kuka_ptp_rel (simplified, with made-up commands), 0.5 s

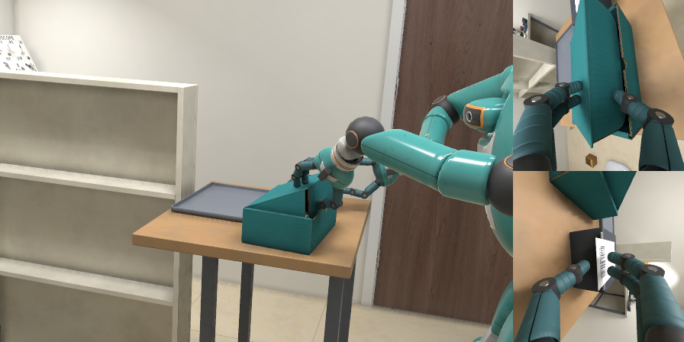R joints 59 49 -86 122 -21 -62 103, 476 -46 77, 85 40 -35, 37 4 93, 25, tips 0 -21 145, 12 21 147, -12 20 146. L joints 21 66 -16 114 -103 50 -166, 485 257 120, 53 -52 -67, -73 11 -67, 45, tips 0 31 145, 12 -29 146, -12 -33 146. Torso joints 483. Base. Camera 181 1439 447, 34 -91 -23, -93 -36 5

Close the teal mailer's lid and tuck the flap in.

R: PTP_REL {A1 0.13, A2 -0.09, A3 0.11, A4 -0.11, A5 0.21, A6 0.04, A7 -0.09}
R: GRIP(24.9)
L: PTP_REL {A1 8.09, A2 0.00, A3 -4.54, A4 -7.95, A5 12.02, A6 12.34, A7 -2.12}
L: GRIP(44.1)
L: SET_thumb({thumb_x 0.0, thumb_y 3.5, thumb_z 0.3})
L: SET_index({index_x 0.0, index_y -3.7, index_z 0.9})
L: SET_middle({middle_x 0.0, middle_y -1.8, middle_z 0.3})
